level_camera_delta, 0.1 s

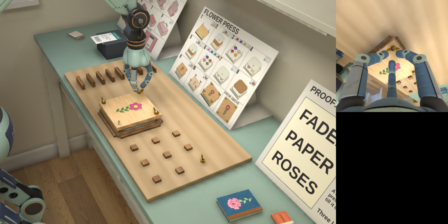R -85 733 1151, 1 100 -1, 78 -1 -63, 20, tips 0 -18 146, 16 9 147, -15 9 146. Base. Camera 1632, 2 59 81, 100 -3 0

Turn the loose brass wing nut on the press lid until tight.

R503501502500442501499t500500500i500500500m500499500 B500500500
